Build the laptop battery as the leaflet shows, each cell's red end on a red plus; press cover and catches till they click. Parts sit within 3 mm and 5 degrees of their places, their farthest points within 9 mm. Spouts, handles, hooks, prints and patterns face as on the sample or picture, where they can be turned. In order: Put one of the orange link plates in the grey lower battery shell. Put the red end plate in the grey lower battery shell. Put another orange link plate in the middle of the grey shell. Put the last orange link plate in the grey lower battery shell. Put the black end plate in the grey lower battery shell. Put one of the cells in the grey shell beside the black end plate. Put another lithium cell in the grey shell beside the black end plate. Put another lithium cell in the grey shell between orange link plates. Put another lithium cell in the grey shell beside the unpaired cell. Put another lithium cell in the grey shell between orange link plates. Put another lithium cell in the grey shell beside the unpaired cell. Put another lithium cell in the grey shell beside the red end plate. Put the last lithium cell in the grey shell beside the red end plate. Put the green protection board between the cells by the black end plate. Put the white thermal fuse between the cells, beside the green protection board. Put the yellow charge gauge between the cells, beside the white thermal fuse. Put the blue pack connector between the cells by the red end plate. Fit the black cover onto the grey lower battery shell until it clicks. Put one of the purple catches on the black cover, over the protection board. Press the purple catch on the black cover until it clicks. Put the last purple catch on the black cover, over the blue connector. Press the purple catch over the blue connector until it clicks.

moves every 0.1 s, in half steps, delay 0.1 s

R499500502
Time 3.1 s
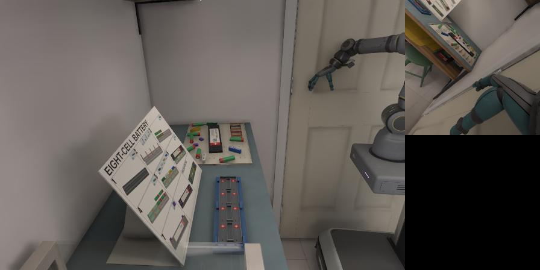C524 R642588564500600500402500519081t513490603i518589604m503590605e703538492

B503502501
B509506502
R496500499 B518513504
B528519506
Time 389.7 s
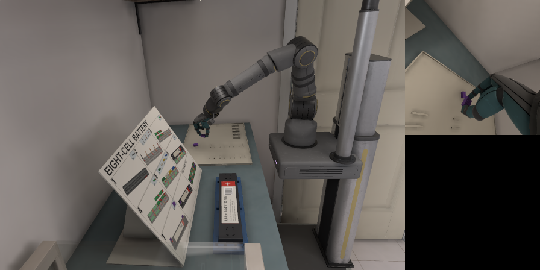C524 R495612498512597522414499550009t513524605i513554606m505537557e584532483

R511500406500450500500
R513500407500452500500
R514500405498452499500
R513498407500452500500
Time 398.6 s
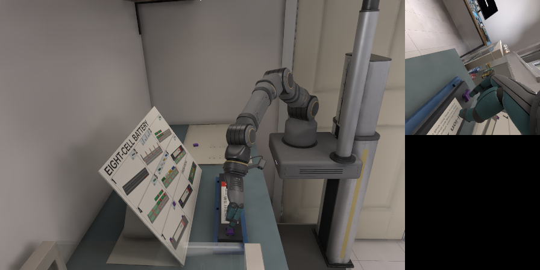C524 R511619379473596500496499400019t513518605i513562605m506537562e561554470

R500486503
R500486503
hold
Ri499499500
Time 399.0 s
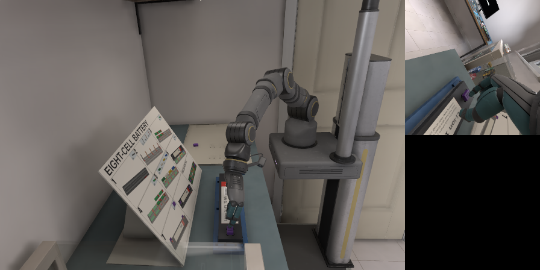C524 R511617379474597502496501400019t513518605i514561606m506537562e562554470

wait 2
Ri499500499
R500496503
R500486503
R500474503
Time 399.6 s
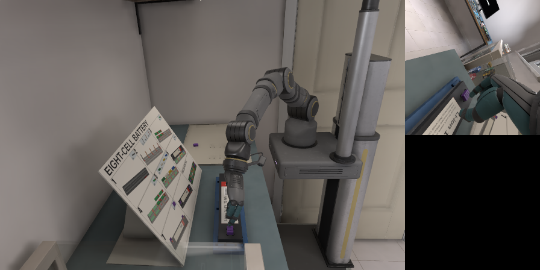C524 R511617379474597502496501400018t513518605i513560605m506537562e562553470

R499462502
R499456502
R499456502
R500462503
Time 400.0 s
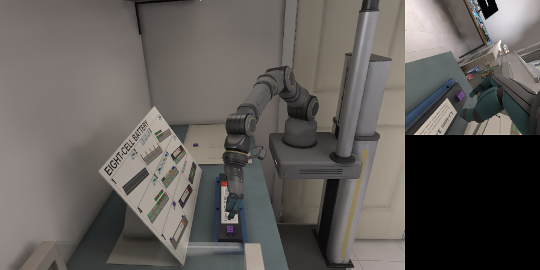C524 R511611379474597502496501400018t513518605i512561605m506537562e562552470

R500474503
hold
hold
hold
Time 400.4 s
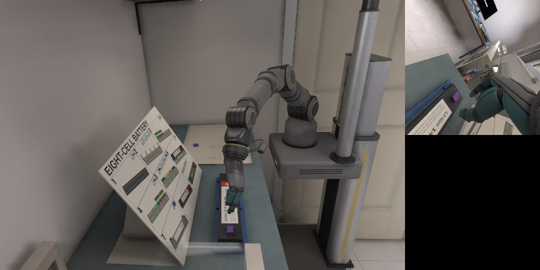C524 R511607379474597502496501400018t513518605i512561605m506537562e563551471

R499498502
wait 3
R506498519t500502499
R511498538500504500500t500511498i501491499m500500499
R516498565498512499500t500503500i500499501m499500500
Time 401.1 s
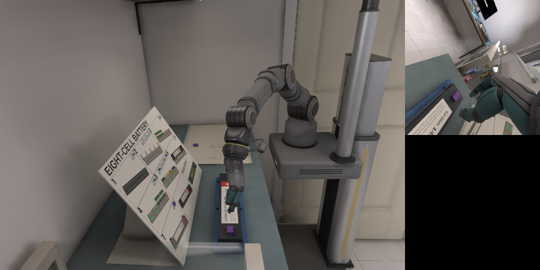C524 R511607380474597502496501400017t513519604i512561605m506537562e563551471

R522498584500520497500t500509498i501492498m500500499
R524498594500530497500t500497501i500502501m500500501
R523498595501540496500i500501500
R522498590499546494500
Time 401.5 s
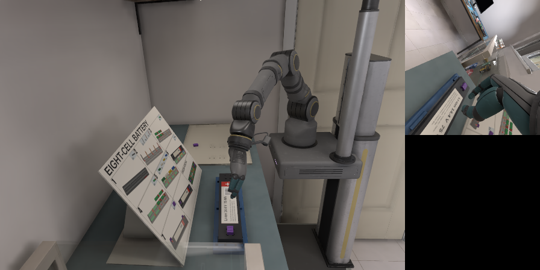C524 R514607394475597505484501401009t513524604i513556605m505536562e568541479

R522500587499548494500
R520498586498548496500
R520498583498548496500
R520498583498548496500
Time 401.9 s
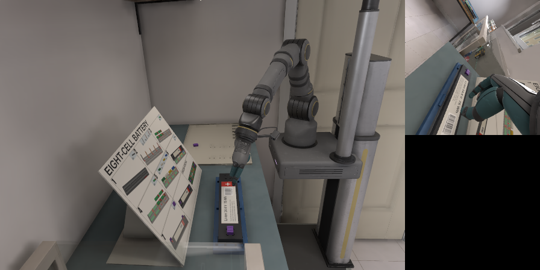C524 R518607408480597510458501409013t513521605i513558605m505537563e579532486

R520498583498550496500
R520498583498550496500
R520498583498550496500
R520498583498548496500
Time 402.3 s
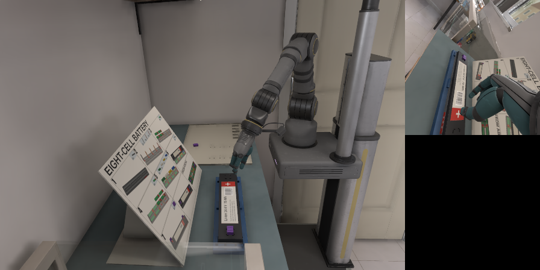C524 R522607421485598513435500424014t513521605i513558605m505537563e588528492

R519500584497548498500
R517500583497550498500
R518500582497550498500
R520498583497550498500
